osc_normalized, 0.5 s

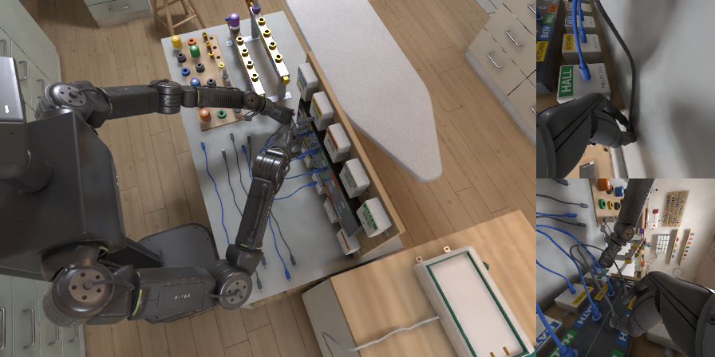R 610 59 234, 74 1 -67, -1 100 0, 13, tips 13 22 104, 13 57 105, 5 37 60, -8 34 53, -18 33 50. L 694 315 10, 67 34 -66, -45 89 0, 2, tips 12 -30 106, 13 -53 107, 5 -37 62, -9 -34 55, -18 -33 50. Base. Camera 381 -347 1046, 13 38 -92, 95 -31 0

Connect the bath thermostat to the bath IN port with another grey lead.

[-0.382, -0.422, -0.039, 0.003, -0.005, -0.160, 0.68, 0.000, 0.000, 0.000, 0.000, 0.000, 0.000, 0.000, 0.001, 0.007, 0.000, 0.000, 0.006, 0.000, 0.000, 0.000, -0.154, -0.048, 0.083, -0.007, 0.015, 0.000, 1.00, 0.008, -0.106, -0.056, 0.020, 0.113, -0.060, 0.001, 0.003, -0.026, 0.001, 0.000, -0.014, 0.002, 0.001, -0.009, 0.000, 0.000, 0.000]
